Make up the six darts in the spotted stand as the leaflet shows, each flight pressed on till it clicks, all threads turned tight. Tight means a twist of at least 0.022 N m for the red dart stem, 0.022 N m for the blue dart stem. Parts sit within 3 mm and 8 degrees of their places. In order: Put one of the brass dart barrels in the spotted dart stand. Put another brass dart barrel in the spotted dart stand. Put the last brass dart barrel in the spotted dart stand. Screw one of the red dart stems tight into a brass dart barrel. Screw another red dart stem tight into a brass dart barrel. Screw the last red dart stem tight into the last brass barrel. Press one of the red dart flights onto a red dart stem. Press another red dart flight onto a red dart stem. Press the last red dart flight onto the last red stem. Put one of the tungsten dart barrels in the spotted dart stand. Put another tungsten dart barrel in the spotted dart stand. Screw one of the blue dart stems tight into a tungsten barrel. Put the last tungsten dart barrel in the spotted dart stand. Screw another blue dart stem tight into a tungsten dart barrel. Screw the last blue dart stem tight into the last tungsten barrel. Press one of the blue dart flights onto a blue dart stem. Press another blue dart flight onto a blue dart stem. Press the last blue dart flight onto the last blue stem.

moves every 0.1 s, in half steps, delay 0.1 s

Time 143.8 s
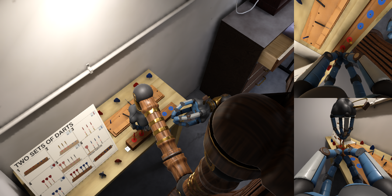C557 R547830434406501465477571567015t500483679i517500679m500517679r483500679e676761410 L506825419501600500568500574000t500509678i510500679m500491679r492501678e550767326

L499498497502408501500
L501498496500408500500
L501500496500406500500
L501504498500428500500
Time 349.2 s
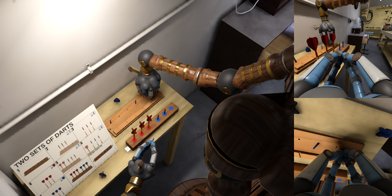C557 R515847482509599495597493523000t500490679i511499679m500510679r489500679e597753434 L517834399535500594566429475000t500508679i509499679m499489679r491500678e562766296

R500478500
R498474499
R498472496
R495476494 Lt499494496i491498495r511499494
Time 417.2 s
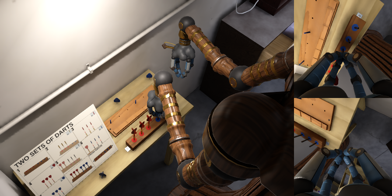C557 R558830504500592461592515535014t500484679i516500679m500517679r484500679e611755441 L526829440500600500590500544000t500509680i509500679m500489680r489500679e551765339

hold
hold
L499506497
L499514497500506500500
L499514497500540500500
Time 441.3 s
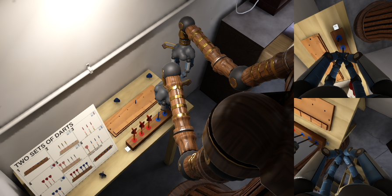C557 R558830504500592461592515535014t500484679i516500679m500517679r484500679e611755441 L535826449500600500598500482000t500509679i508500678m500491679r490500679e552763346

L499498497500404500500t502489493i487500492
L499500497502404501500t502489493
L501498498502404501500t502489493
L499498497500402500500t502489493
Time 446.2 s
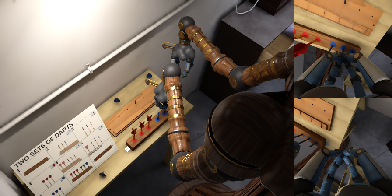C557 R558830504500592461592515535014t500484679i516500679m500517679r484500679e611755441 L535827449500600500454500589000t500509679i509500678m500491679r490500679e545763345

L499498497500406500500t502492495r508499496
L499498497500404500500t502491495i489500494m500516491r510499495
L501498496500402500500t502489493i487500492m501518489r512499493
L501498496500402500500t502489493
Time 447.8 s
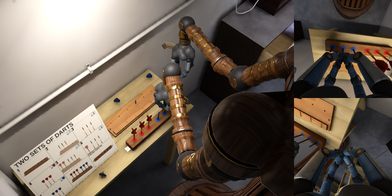C557 R558830504500592461592515535014t500484679i516500679m500517679r484500679e611755441 L535827449500600499538500407000t500509679i509500678m500491679r490500679e551763346

L499500497500404500500t502489493
L499498497502404501500t502489493
L501498496502402501500t502489493
L501498496501402498500t502489494
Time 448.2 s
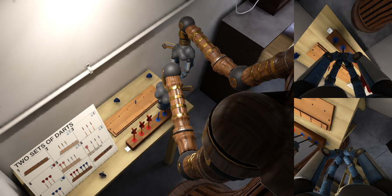C557 R558830504500592461592515535014t500484679i516500679m500517679r484500679e611755441 L535827449500600500586500449000t500509678i508500678m500491679r490500679e552763346

L499498497501404498500t502489494
L501498498500404500500t502489493
L499498497500402500500t502489493
L501498496502402501500t502489493
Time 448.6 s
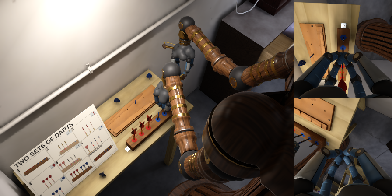C557 R558830504500592461592515535014t500484679i516500679m500517679r484500679e611755441 L535827449500600500598500521000t500509678i508500678m500491679r490500679e553763346

L501498496502404501500t502489493
L502498497500404500500t502489493
L499498497500402500500t502489494
L499498497500402500500t502489494
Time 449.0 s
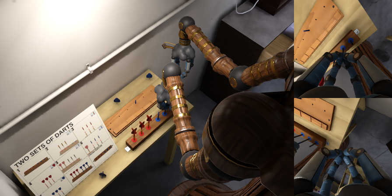C557 R558830504500592461592515535014t500484679i516500679m500517679r484500679e611755441 L535827449500600500549500587000t500509679i508500678m500491679r490500679e554763346

L499500497502406501500t502489493
L499504497502438501500t502489493
L501510498t502489493
L499508497500528500500t502489493m500518488
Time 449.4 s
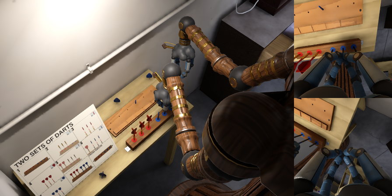C557 R558830504500592461592515535014t500484679i516500679m500517679r484500679e611755441 L535827449500600500514500599000t500509678i508500678m500491679r490500679e555763346

L501506496500574500500t502489494i488500493
L501506496500596500500t502489494
L501506496500600500500t502489494m500518489
L499506494500600500500t502489493
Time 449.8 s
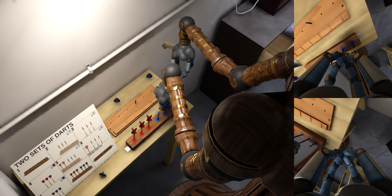C557 R558830504500592461592515535014t500484679i516500679m500517679r484500679e611755441 L536827449500600501570500571000t500509679i508500678m500491679r490500679e553763346

L499506494500600500500t502489493
L499506494499598502500t502489494
L501506496497598501500t502489494
L501506496498600499500t502489494
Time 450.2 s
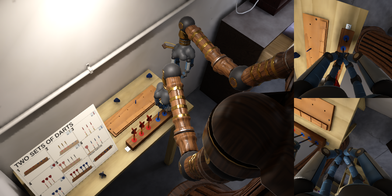C557 R558830504500592461592515535014t500484679i516500679m500517679r484500679e611755441 L535827449499600500600501506000t500509679i508500678m500491679r490500679e552763346

L501506496500600500500t502489493
L499506494500600500500t502489493
L499506494500600500500t502489493
L501506496498600499500t502489494e501500506
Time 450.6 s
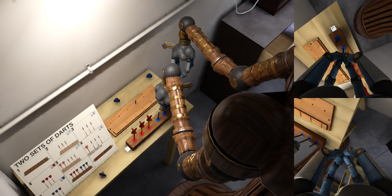C557 R558830504500592461592515535014t500484679i516500679m500517679r484500679e611755441 L535827449500600501577500436000t500509678i508500678m500491679r490500679e551763346

L501506496497600501500t502489494
L502506494500600500500t502489494
L499506494500598500500t502489493
L499506494500598500500t502489493
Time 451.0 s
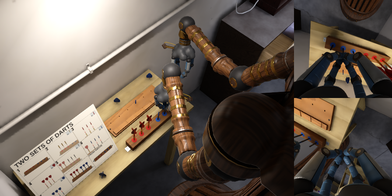C557 R558830504500592461592515535014t500484679i516500679m500517679r484500679e611755441 L535827449500600500513500401000t500509679i508500678m500491679r490500679e550763346

L501506496500600500500t502489493
L501506496499600502500t502489493
L501506496499600502500t502489494
L501506496500600500500t502489494
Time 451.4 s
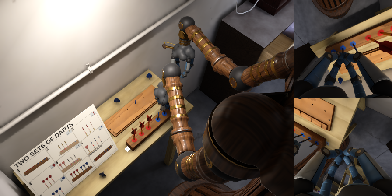C557 R558830504500592461592515535014t500484679i516500679m500517679r484500679e611755441 L535828449500600500442500418000t500509678i508500678m500491679r490500679e549763346

L502506494498598499500t502489493
L502506494498598499500t502489493
L499506494500600500500t502489493
L501506496500600500500t502489493
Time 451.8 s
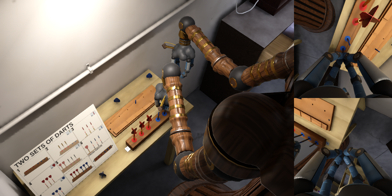C557 R558830504500592461592515535014t500484679i516500679m500517679r484500679e611755441 L535828449500600500402500479000t500509678i508500678m500491679r490500679e547763346

L501506496500600500500t502489493
L501506496500600500500t502489494
L501506496500600500500t502489494
L501506496499598502500t502489494
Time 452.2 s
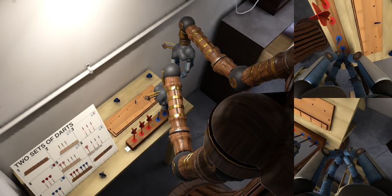C557 R558830504500592461592515535014t500484679i516500679m500517679r484500679e611755441 L535828449500600500414500551000t500509678i508500678m500491679r490500679e546763345

L501506496500598500500t502489493
L499506494500600500500t502489493
L499506494500574500500t502489493
L501506496500534500500t502489493
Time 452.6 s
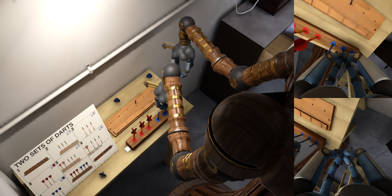C557 R558830504500592461592515535014t500484679i516500679m500517679r484500679e611755441 L535828449500600500463500593000t500509678i508500678m500491679r490500679e545763345

Lt502489494
Lt502489494
Lt502489494
L501502496t502489493i488501493
L501496496t502489493
L501494496500476500500t502489493
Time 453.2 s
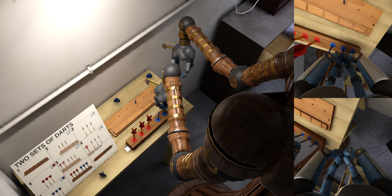C557 R558830504500592461592515535014t500484679i516500679m500517679r484500679e611755441 L535827449500600500467500594000t500509678i508500678m500491679r490500679e545763345

L501494496500436500500t502490494i490500494m500516491r510499495
L501496496500410500500t501491495i491500495m500515492r509499496
L499498497500402500500t502490494i490500494m500516490r511499494
L499500497500402500500t502489494i488500493m501518489r513499493
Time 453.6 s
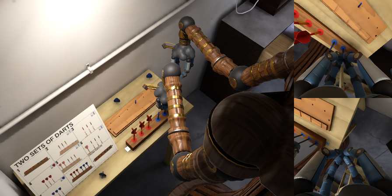C557 R558830504500592461592515535014t500484679i516500679m500517679r484500679e611755441 L535827449500600500419500559000t500509679i509500678m500491679r489500680e546763345

L501498498500404500500t502489494
L499498497500404500500t502489493
L499498497500404500500t502489493
L501500496500402500500t502489493e511498505
